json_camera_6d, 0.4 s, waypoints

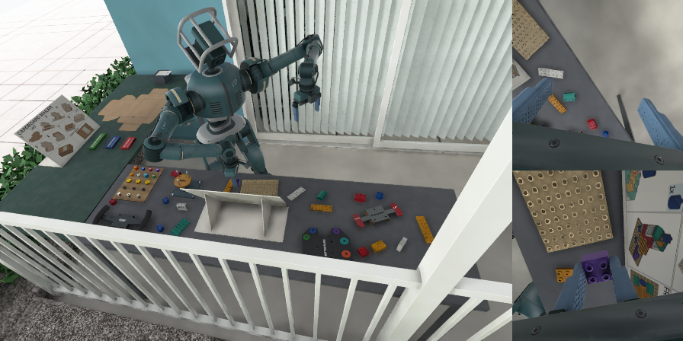R -99 54 1415, 12 69 71, -11 72 -68, 30. L 232 -262 1328, 11 70 70, 84 -45 31, 110. Base. Camera 1129, -13 -69 -71
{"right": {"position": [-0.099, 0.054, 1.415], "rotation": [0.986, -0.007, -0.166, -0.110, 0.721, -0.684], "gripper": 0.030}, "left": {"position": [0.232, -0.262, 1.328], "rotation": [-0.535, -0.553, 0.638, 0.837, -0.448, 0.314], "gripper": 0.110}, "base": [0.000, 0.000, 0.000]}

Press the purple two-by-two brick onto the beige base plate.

{"right": {"position": [-0.031, 0.064, 1.456], "rotation": [0.986, -0.009, -0.168, -0.110, 0.721, -0.684], "gripper": 0.000}, "left": {"position": [0.232, -0.262, 1.328], "rotation": [-0.535, -0.554, 0.638, 0.837, -0.448, 0.314], "gripper": 0.110}, "base": [0.000, 0.000, 0.000]}
